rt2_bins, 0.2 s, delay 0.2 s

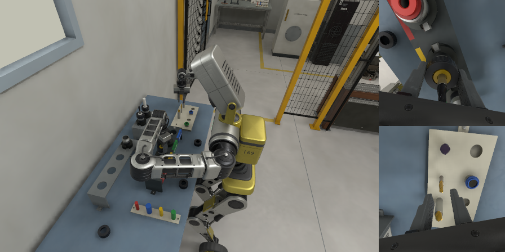R 376 -470 128, 0 0 -100, -96 -29 0, 28. L 358 45 172, 0 0 -100, 79 -61 0, 49. Base. Camera 84 749 980, 14 -74 -66, -98 -21 3

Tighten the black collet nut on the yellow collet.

0 128 128 128 128 128 128 190 128 128 128 128 128 45 167 128 128 128
